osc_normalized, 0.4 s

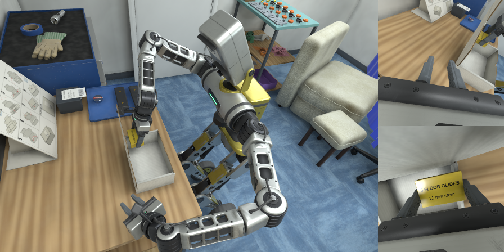R 451 -9 115, 25 0 -97, 1 -100 0, 84. L 534 306 178, 37 -82 -44, -91 -42 3, 30. Base. Camera 535 647 902, -31 -61 -73, -93 35 10

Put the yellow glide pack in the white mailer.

[0.017, 0.587, -0.013, 0.000, 0.000, 0.000, -0.35, 0.000, 0.000, 0.000, 0.000, 0.000, 0.000, 0.45, 0.000, 0.000, 0.000]
